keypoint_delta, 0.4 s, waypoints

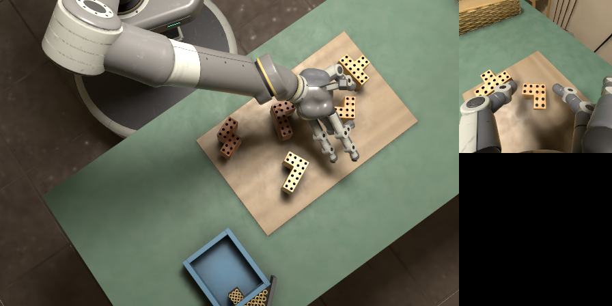R 265 1249 293, 74 67 -4, -6 0 -100, 70, tips 0 -48 176, 30 124 157, 0 45 178, -30 124 157. Base. Camera 1355, -1 99 14, 100 1 0

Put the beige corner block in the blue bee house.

R499527501501499478503499521t500513500i500500499m500486500r500500499 B500500500
